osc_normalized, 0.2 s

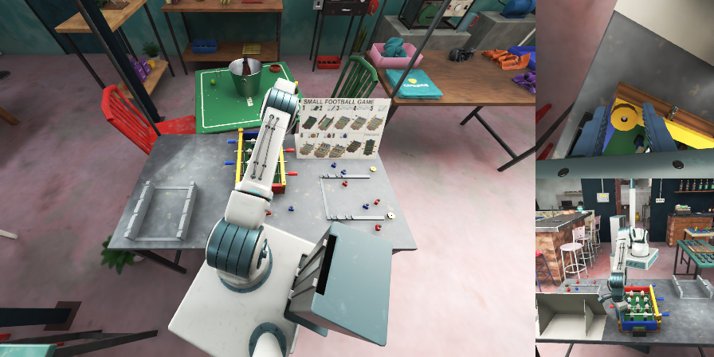R 201 -677 99, 1 0 -100, -81 58 -1, 37. Base. Head -67 56. Camera -49 84 812, 22 -51 -83, -92 -39 0

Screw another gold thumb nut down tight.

[0.000, 0.000, 0.000, -0.003, 0.000, 0.692, 0.32, 0.000, 0.000, 0.001, 0.000, 0.000]
